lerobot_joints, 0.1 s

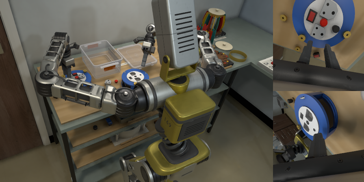R joints 94 30 -100 71 -40 90 -9, 440 -83 927, -52 48 -71, 52 -48 -70, 0. L joints 102 57 -96 85 96 -95 -46, 486 346 939, 0 0 -100, -96 -27 1, 30. Torso joints 333. Base. Camera -512 498 1705, 65 -38 -66, -44 -89 7
{"right_j1.pos": 94.3, "right_j2.pos": 30.0, "right_j3.pos": -99.9, "right_j4.pos": 71.2, "right_j5.pos": -39.5, "right_j6.pos": 90.3, "right_j7.pos": -8.8, "right_grip.pos": 0, "left_j1.pos": 101.8, "left_j2.pos": 57.4, "left_j3.pos": -95.6, "left_j4.pos": 85.0, "left_j5.pos": 96.2, "left_j6.pos": -95.1, "left_j7.pos": -46.5, "left_grip.pos": 27, "t1.pos": 332.8, "forward.pos": 0.0, "left.pos": 0.0, "turn_left.pos": 0.0}

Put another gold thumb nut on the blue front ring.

{"right_j1.pos": 94.5, "right_j2.pos": 30.0, "right_j3.pos": -99.8, "right_j4.pos": 71.3, "right_j5.pos": -39.4, "right_j6.pos": 90.5, "right_j7.pos": -8.7, "right_grip.pos": 0, "left_j1.pos": 102.9, "left_j2.pos": 56.5, "left_j3.pos": -97.7, "left_j4.pos": 76.8, "left_j5.pos": 96.5, "left_j6.pos": -94.7, "left_j7.pos": -36.8, "left_grip.pos": 27, "t1.pos": 330.3, "forward.pos": 0.0, "left.pos": -0.1, "turn_left.pos": 0.0}
